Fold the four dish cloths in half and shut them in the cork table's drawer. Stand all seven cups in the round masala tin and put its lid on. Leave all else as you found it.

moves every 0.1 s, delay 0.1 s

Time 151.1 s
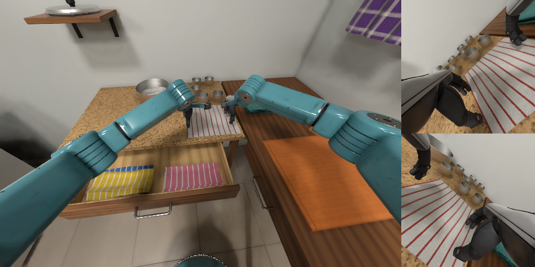C547 R531606379499600501485499599058t515510624i521583625m504584626e584554298 L484606372500600501514501401058t515490625i522417625m504417626e434568295 E500547

R506508523 L506508523
R505508521 L505508521
R504508516 L504509516
R502509512 L503509512e516490502
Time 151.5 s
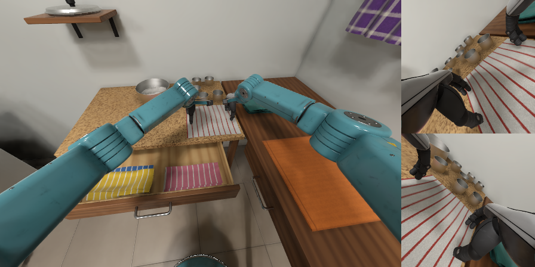C547 R533610388499600501485499599058t515510624i521583625m504584626e575555300 L486610381500600501514501401058t515490625i522417625m504417626e445564297 E500547

R501509508 L501509508e511492501
R500509505 L500508506e508494500
R501507503 L500507503e505497500
R500506502 L500505502e504498500
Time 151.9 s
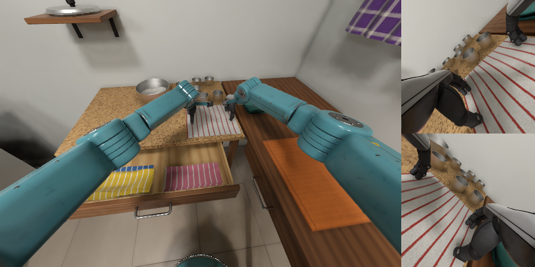C547 R534613391499600501485499599058t515510624i521583625m504584626e568556301 L486614385500600501514501401058t515490625i522417625m504417626e451560297 E500547

R500504502 L500504501e502498500
R500503501 L500504500e501498500
R500503500 L500503500e500499501
R500504500 L500504500e500500501
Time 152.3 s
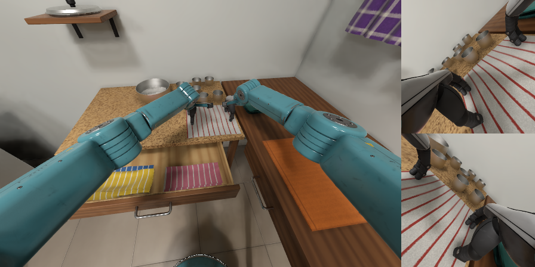C547 R534615392499600501485499599058t515510624i521583625m504584626e566557301 L487615385500600502514502401058t515490625i522417625m504417626e452560298 E500547

Lm500500499
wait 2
Rt500503500i500498500m500499499 Lt501497500i499502500m500501500
R500504500t500507500i500495500m500498500 Lt501492500i499505500m500503500
Rt501512500i500493500m500496500 Lt501487499i499509500m500504500
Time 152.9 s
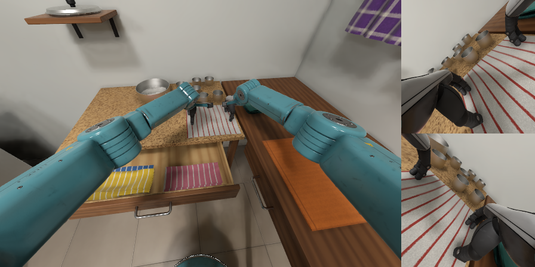C547 R534615392500600501485499599058t515510624i521583625m504583625e566557302 L487615385500600501514501401058t515490624i521417625m504417625e452559298 E500547

Ri500494500 Lt501486499m500505500
Rt501510500i500497500 Lt501489499
Rm500497500 Lm500503500
Rt501507500 Lt501497500i501500500m500501500
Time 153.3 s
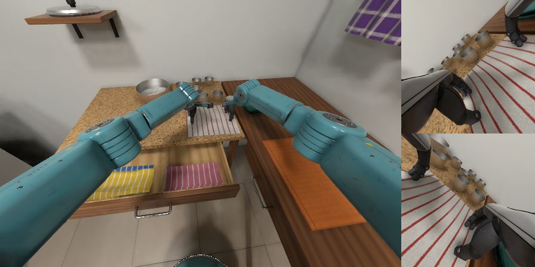C546 R534615392500600501485499599050t515513625i521576625m504580625e566557302 L487615385500600501514501401044t515482624i520426625m504421625e452559298 E500547

Rt501506500 Lt501501500i501497500m500499500e499497501
Rt501505500i500501500 Lt501504500i500495500
Li500495500m500498500
Lt500504500
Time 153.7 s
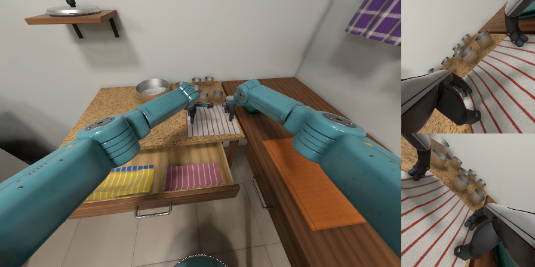C546 R534615392500600501485499599049t514512625i521576625m504578625e566557302 L487615385500600501514502401046t515483624i521423625m504421625e452558298 E500547

Rt501506499 Lt500502501i500501500m500501501
Rt501510499i500497500m500499500 Lt500502501i500501500
Rt501513499i500495500m500498500 Lt500500501i500503500m500502500
Rt502520498i500491499m500495499 L500504500t500496500i500503500
Rt502523496i500490498m501493498 Lt501487498i500508499m500504499e499498501
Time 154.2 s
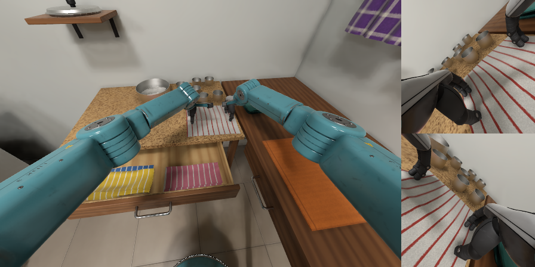C547 R534615392500600501485499599047t514514624i521574625m504578625e566557302 L487615385500600502514502401047t515483624i521422625m504421626e452558298 E500547

Rt502518497m500494499 Lt501481496i500511498m500506499
Rt501509499i500497500m500496500 Lt502484497i500508499
Rt499485503i500511502m500504502 Lt501491499i500503500
Rt499482502i500514502m500506501 Lt500501501m500503500
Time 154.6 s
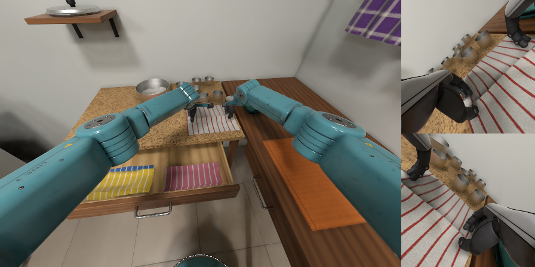C547 R534615392499600501485499599022t516531622i521565624m504571624e566557301 L487615385500600502514502401026t516470622i521432624m504426624e452557298 E500547

Rt499480502m500507501 Lt500504502m500503501
Rt499482501i500504500m500505501 Lt500505502i500498501
Rt499485501
Rt500486500i500499500m500499500 Lm500503500
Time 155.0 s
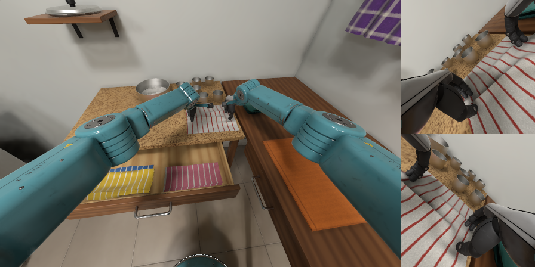C547 R534615392499600502485498599043t515520624i521578625m504577625e566557301 L487615385500600502514502401026t516470623i521432625m504427625e452557298 E500547

R500501500t500489500i500499500 L500501500500500500500i500501500m500503500
hold
Rt500495500i500499500 L500501500t499502500m500503500
Rt500499500m500499500 Lt499501500i500501500
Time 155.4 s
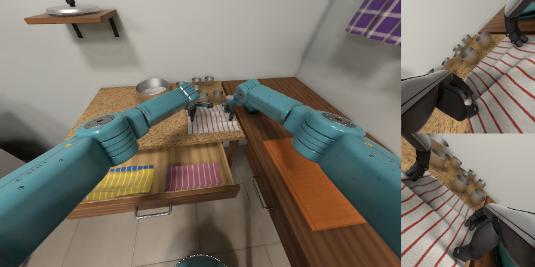C547 R533615392500600501485499599052t515509624i521577625m504577625e565556301 L487615385500600503514503401026t516471624i521432625m504429625e451557298 E500547

Rt500502500
Rt500503500
Rt500505500 Lt500501500
Rt500506500
R500499501t500501500i500505500m500505500
R500497500m500506499 Lt500502501i500499500
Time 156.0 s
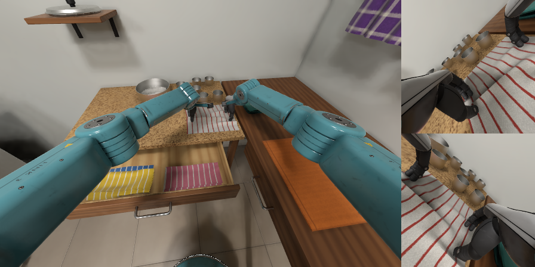C547 R534615392500600501485499599050t515511625i521576625m504576625e565556301 L487615385500600502514502401026t515472624i521433625m504430626e451557298 E500547

R500496500i500506500m500506500 L500502500t500503501m500502500
R501495499i500503500 L501503499499500500500
R500494499t500499500i500503500m500502500 Lm500502500
R500494500m500501500 L501504499i500501500
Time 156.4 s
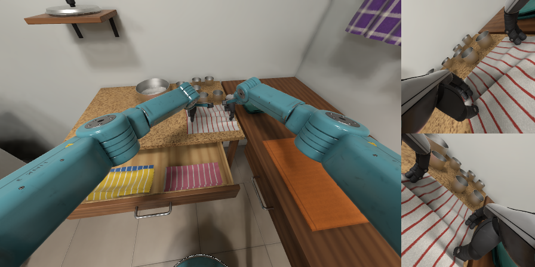C547 R534613392500600501485499599056t515511624i521582625m504583625e567556301 L487615386499600502514502401026t515472624i521432625m504430626e452557298 E500547

R500495500i500501500 Lt500503500m500503499
Lt500504500
Lm500503499
Lt500502501i500501500m500503500
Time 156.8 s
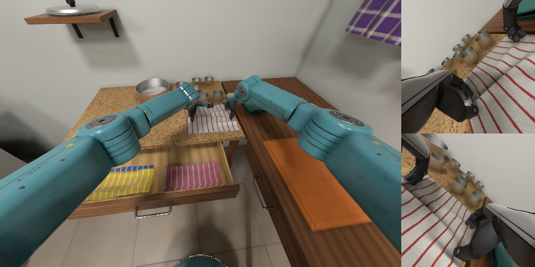C547 R534611392500600501485499599058t515511624i521583625m504583625e568555301 L487615386499600502514502401026t515473623i521432625m504431625e452557298 E500547

Lt501497500i500503500m500502500
Lt501488498i500508498m500504499
Lt502480494i500513496m501508497
Lt502484495i500510497m501507498
Lt501492498i500505499
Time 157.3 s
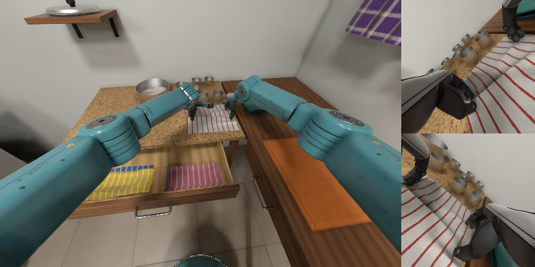C547 R534611392500600501485499599058t515510624i521583625m504583625e568555301 L487615385500600502514502401007t516460621i521442623m504435624e452557298 E500547

Lt500498500m500503500
Lt500497500m500503500
Lt500496499i499504499m500504500
L500502500499499500500t500495498i499505499
Lt501494498i500506499m500505499
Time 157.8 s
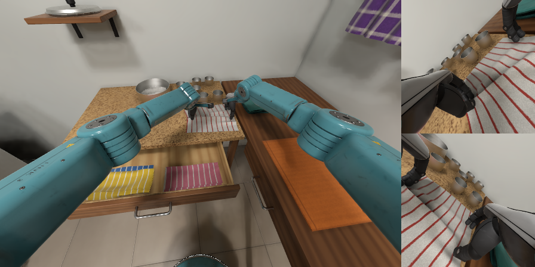C547 R534611392500600501485499599058t515510624i521583625m504583625e568555302 L487615385500600502514502401003t516458621i521443623m505438624e452557298 E500547

L499503499t501495498i500505499
L499503499t500496499i500504499
Lt500493498i500506498m500505499
hold
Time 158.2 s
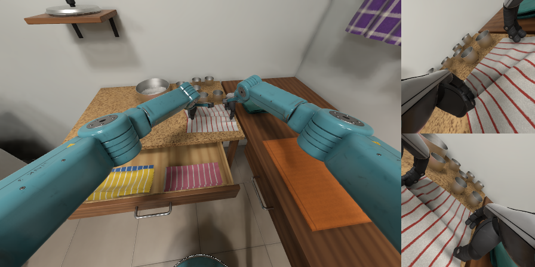C547 R534611392500600501485499599058t515510624i521583625m504583625e568555301 L487615385500600501515501401001t516458621i521444624m505439624e453557298 E500547

Lt501491497i499508497
Lt501486495i499511496m500507498
Lt502484493i499513495m500508497
Lt502479490i499516493m500510496
Lt502478489i499517493m500511496
Lt503479489i499518492
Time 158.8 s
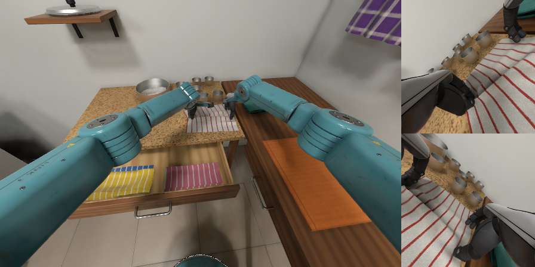C547 R534611392500600501485499599058t515510624i521583625m504583625e568555301 L487615385500600501515501401000t516452620i520447623m504443624e453557298 E500547

hold
Li497516492m501510496
Lt503483491i495515493
Lm501510496
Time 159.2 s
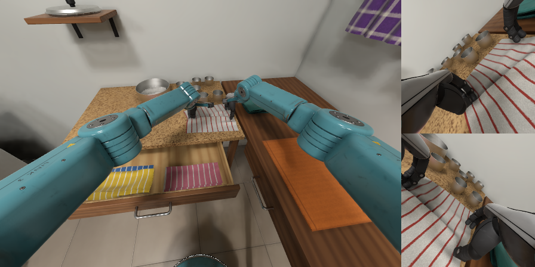C547 R534611392500600501485499599058t515510624i521583625m504583625e568555301 L487615386500600502515502401000t516449619i525450623m504443624e453557298 E500547

hold
Li495509496m501511496
hold
Lt503485492
Li495509495m501512495
L499502499i495510494
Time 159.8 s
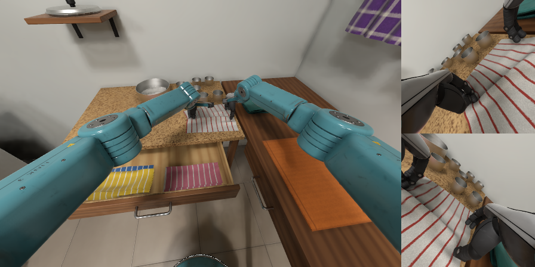C547 R534611392500600501485499599058t515510624i521583625m504583625e568555302 L487615386500600502515502401000t516447618i525453622m504443625e453557298 E500547

L499500499
L499498499t503484491i496512494
L500497500i499513493
L500495500
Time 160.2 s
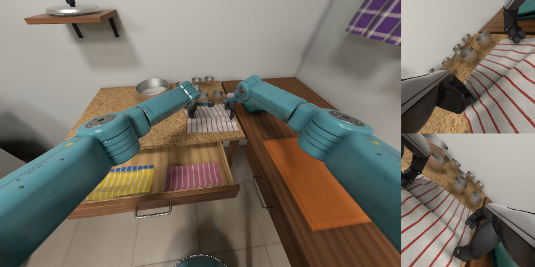C547 R534611392500600501485499599058t515510624i521583625m504583625e568555301 L487614385500600501515501401000t512448619i520453622m503442626e452556298 E500547

L500494500m501514494
L499494501
L500494501
L500494500
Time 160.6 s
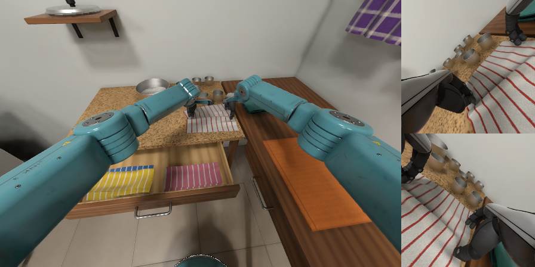C547 R534611392500600501485499599058t515510624i521583625m504583625e568555301 L487612385500600501515501401000t512447619i521455621m503445625e452555299 E500547

L500494499t506483491
hold
hold
hold
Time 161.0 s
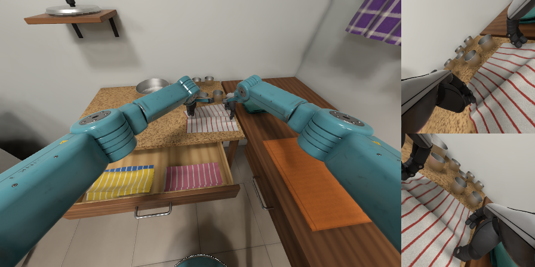C547 R534611392500600501485499599058t515510624i521583625m504583625e568555301 L487610385500600501515501401000t512447619i521455621m502445625e451555299 E500547

R498500499499500500500t500505500i500495500m500495500 L500500499499500500500t506486492i498509495m502510495
R496499498498500500500t500507500i500496500m500498500 L499499498498501499500t504497497i500502499m502506497
R495498498498500499500t500502500i500498500m500498500 L498498497497500499500t501516504i501488504m501496500
R495498498498500499500t500504500i500495500m500495500 L498499497t500527505i500479505m500486501
Rt500504500i500495500 L499500497499500500500t499529505i500482504
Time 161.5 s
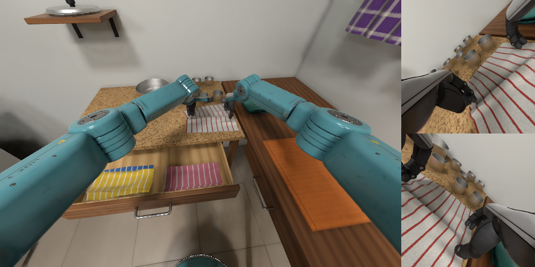C547 R533611391500600499485501599050t515515625i521580625m504581625e567555302 L486610384500600498515498401000t514447618i523453622m503446624e450554299 E500547

Ri500495500m500495500 L500501498t500525504i501483503m501488501
R500501500m500499500 L500501499t500511501i499491500
Rt501514497i500490498m500495499 L501501498
R500501500t500501500i500499500m500498500 L500501498
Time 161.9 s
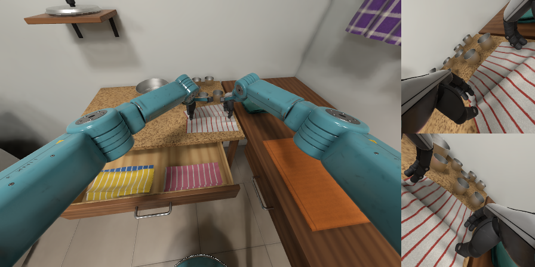C547 R532611391500600498485502599041t515519625i521575625m504575625e566554302 L486610383501600498515498401029t513475623i523432626m504431625e449555299 E500547

R500501500t500506499i500496499m500497499 L500501499i499499500
Rt499494501i500504501m500501500 L500501499t501500501
R500501500 L500502498i499500500
R500502500m500501501 L500503499
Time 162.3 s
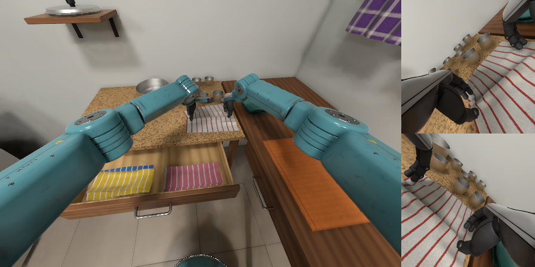C547 R532611391500600498485502599032t515524624i521571625m504573625e565554302 L486610383501600498515498401032t514477624i522430626m504430625e448555299 E500547

R500504500 L500505500e502498500
R500505500 L500506500e502498501
R500504500 L500506500
R500504500 L500506500
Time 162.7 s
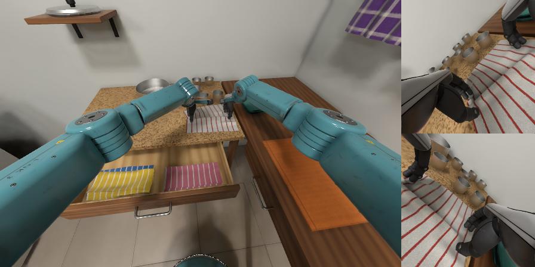C547 R532613391500600498485502599038t515520624i521573625m504574625e565555302 L486612382500600498515498401032t514477624i521430626m504430625e448555299 E500547

R500504500 L500506500
R499504500 L500505500
R499504500 L500504500
R500505500 L500505500
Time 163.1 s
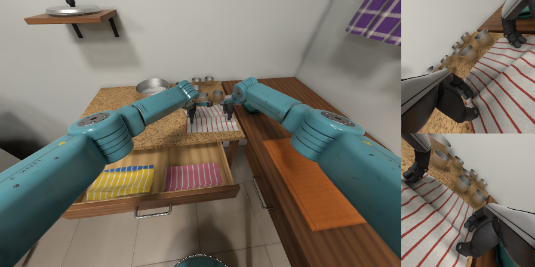C547 R532614391500600498485502599038t515520624i521573626m504574626e564556302 L486614383500600498515498401032t514477624i521430626m504430625e449556299 E500547

R501505500 L500506500
hold
R500504500499500500500 L500504500499500500500i500499500
hold
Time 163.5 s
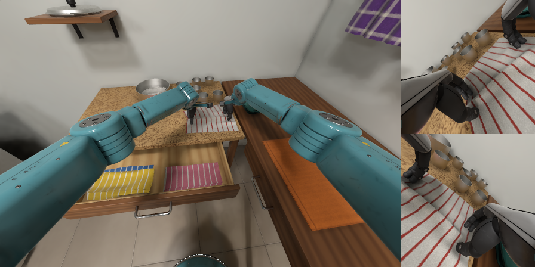C547 R532615391500600499485501599038t515520624i521573625m504573625e564556302 L486615383500600498515498401031t514477624i521431626m504431625e449557299 E500547

Ri500501500m500501500 Lm500499500
Rt500501500i501500500 Li500500499
R501503499t501505500i500497500m500499500 L500504499t501495499i500503499m500501500
R501503498t501511498i500494499m500497500 L501503498t501490498i500506499m500503499
Rt502519496i499488498m500494499 L501503497t502481496i500512498m500506499
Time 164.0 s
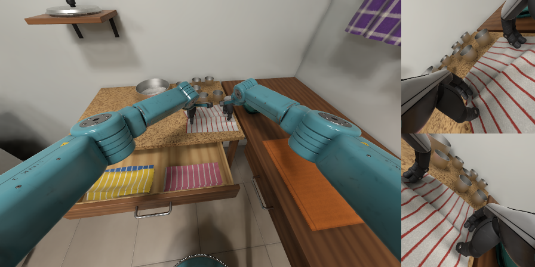C547 R532615391500600499485501599036t515521624i521573625m504573625e564556302 L486615383500600498515498401030t515476624i521431625m504431625e449556299 E500547

R500503497t502527491i499481494m500490497 Lt503475491i499517495m500509497
R500503497t502522492i499482495m500490497 L500503497t503476491i499516495m500511497
R501502498t501514495i500489497m500491498 Lt501486494
R501501498t501505499i500494499m500495500 L500502498t501490496m500506499
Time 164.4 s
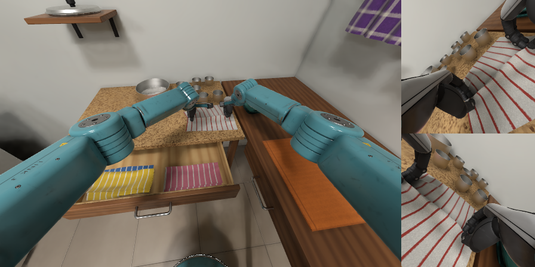C547 R532615390500600498485502599001t517544618i520557621m504564623e565557301 L487615382500600498514498401002t517457620i521443622m504437623e448557299 E500547

Ri500494499 L500502498t501490496i500509497
R500502498t500503500m500498501 L500502498t500491497i500509498m500505499
R500502498t500502500i500495499 L500502498m500506499
Rt500501501 L500502497t500491497
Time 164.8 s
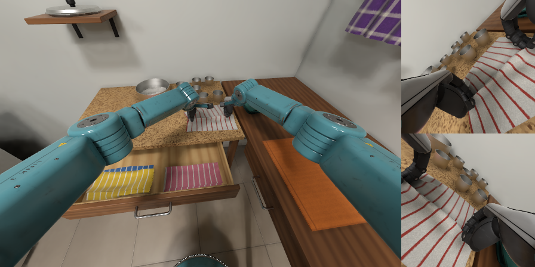C547 R532615390500600498485502599000t517544619i520557623m504559623e566557301 L487615382500600498514498401002t517457620i521442623m504439624e448557299 E500547

R500503498t500502500i500494499m500498500 Lt500489497i499510497m501507499
R500503497t500503500 L500502498
Rt500506498i500493498m500497500 L500502498t501487495i499512496m501507498
R500503498t501512495i500489496m500496499 Lt501486494i500513495m500508497
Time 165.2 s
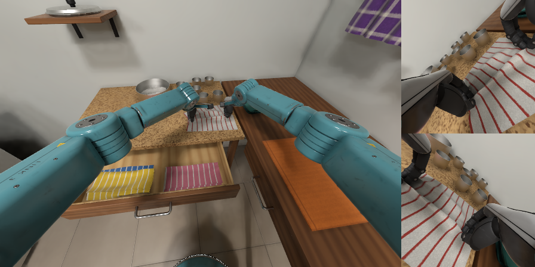C547 R532615389500600498485502599000t516543621i521557624m504558623e567557301 L487615381500600498514498401000t517457622i520443624m504441624e447557299 E500547

R500503498t502516493i499487495m500495498 L500503498t501484493i500515495
R500503498t503519491i499485493m501494497 L500503497t501482492i500516494m500509497
Rt503516492i499486494m501494498 L501503497t501479490i499518492m501509496
R501502498t504516491i499485493 L501503497t501476488i498519491m501510496
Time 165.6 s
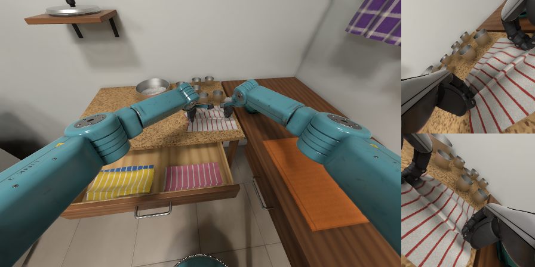C547 R532615388500600498485502599000t514549619i521554623m504554622e568557301 L487615380500600498515498401000t518458622i522443625m504443624e446557299 E500547

Rt505516492i499484493 L501503497i497520491
Rt505517492i499483493m500494498 Lt501475487
Rm500494497 Lm500510495
Rt500491506i497504503m499500502
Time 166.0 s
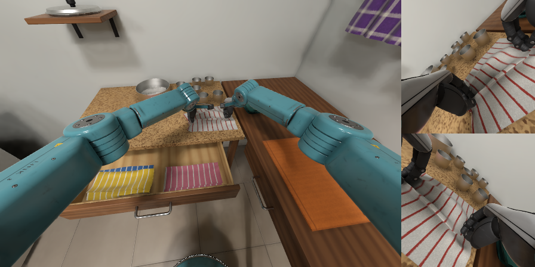C547 R532615388500600498485502599000t515551619i525550622m505554623e569557301 L487615380501600498514498401000t518457622i521443625m504444624e445557299 E500547

R500501500t500491505i497503503m500499502 Lt502475487i499521490
Rt501493505i497502503
Rt502497503i499498501m500496501
Rt502499502i499496499m500496500
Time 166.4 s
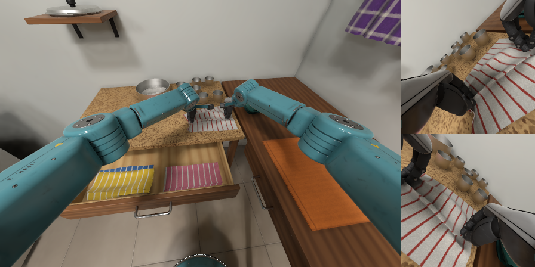C547 R532615388500600498485502599000t513547622i522551625m504553625e569557301 L487615380501600498514498401000t517457622i520443625m503445624e445557299 E500547

Rt502500501m500495500
Rt503501500m500498499
Rt504511495i498489496m501494497
Rt505523488i497481491m501490494
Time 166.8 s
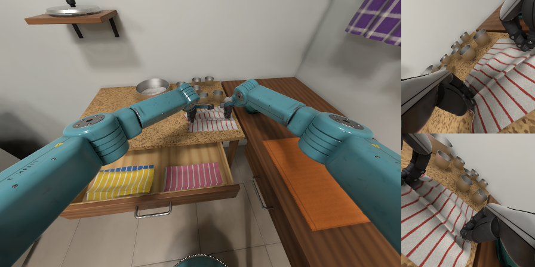C547 R532615388500600498485502599000t513548624i522550626m504552626e569557301 L487615380501600498514498401000t517457622i520443625m503445624e445557299 E500547

R501502499500500500500t506528484i497476488m501488493 L500501499500500500500
R501499499501500500500 L500499499501500501500
R501497499502501501500 L500497499502500501500
R501494499503501501500m503488494 L500494499503500500500
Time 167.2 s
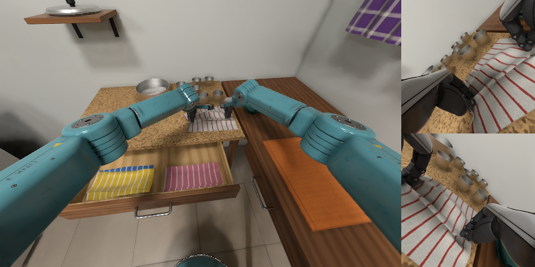C547 R532614387500600499485501599000t512551622i521546624m502552625e570557301 L487615379500600499514499401000t517457622i520443625m503445624e445557299 E500547

R500493500 L500493500
R500493500 L500493500
R500493501 L500493500
R500493500 L499493500
